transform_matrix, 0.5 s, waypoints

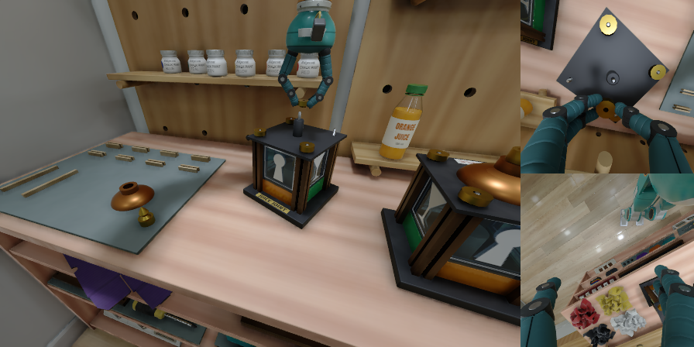R 269 -326 386, 0 0 -100, 0 100 0, 126, tips 0 -75 146, 12 74 147, -12 74 147. L 551 309 233, 0 0 -100, -63 78 0, 17, tips 0 17 145, 12 -15 146, -12 -18 146. Base. Head 45 32. Camera 171 63 318, 60 60 -53, 71 -71 0
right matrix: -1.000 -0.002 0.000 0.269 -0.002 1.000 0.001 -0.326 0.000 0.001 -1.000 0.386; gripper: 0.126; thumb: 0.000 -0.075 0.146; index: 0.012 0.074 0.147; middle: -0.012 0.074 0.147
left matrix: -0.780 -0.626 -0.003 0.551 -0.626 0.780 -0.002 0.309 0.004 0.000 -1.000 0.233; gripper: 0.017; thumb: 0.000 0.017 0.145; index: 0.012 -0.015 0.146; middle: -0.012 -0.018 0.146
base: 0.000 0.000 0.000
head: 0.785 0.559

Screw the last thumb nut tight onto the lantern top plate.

right matrix: -1.000 -0.002 0.000 0.270 -0.002 1.000 0.001 -0.326 0.000 0.001 -1.000 0.386
left matrix: -0.726 -0.688 0.001 0.577 -0.688 0.726 -0.008 0.242 0.005 -0.007 -1.000 0.222; gripper: 0.002; thumb: 0.000 0.003 0.139; index: 0.012 -0.003 0.142; middle: -0.012 -0.005 0.141
head: 0.783 0.559
